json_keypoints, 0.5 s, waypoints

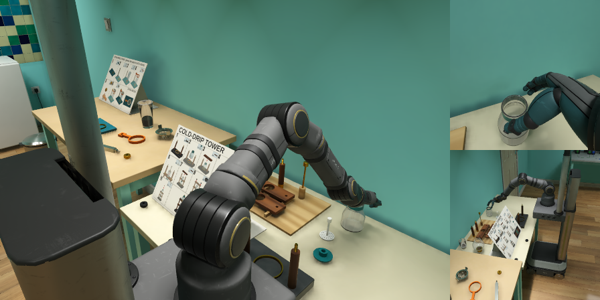R 679 29 104, 45 46 -77, 71 -70 0, 68, tips 13 -1 105, 18 80 106, 3 80 105. Base. Camera -198 -324 708, 60 67 -44, 74 -67 -1
{"arm": {"points": [624.6, -25.5, 195.9, 647.8, 60.3, 104.0, 710.3, -1.8, 104.1], "thumb": [12.7, -0.9, 104.7], "index": [17.7, 79.6, 105.6], "middle": [3.5, 79.9, 105.2]}, "base": [0.0, 0.0, 0.000]}

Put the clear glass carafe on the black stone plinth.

{"arm": {"points": [631.5, -18.6, 185.7, 654.1, 67.7, 94.0, 717.4, 5.6, 94.1], "thumb": [12.7, -0.6, 104.7], "index": [17.8, 79.8, 105.8], "middle": [3.4, 79.7, 105.3]}, "base": [0.1, -0.1, 0.000]}
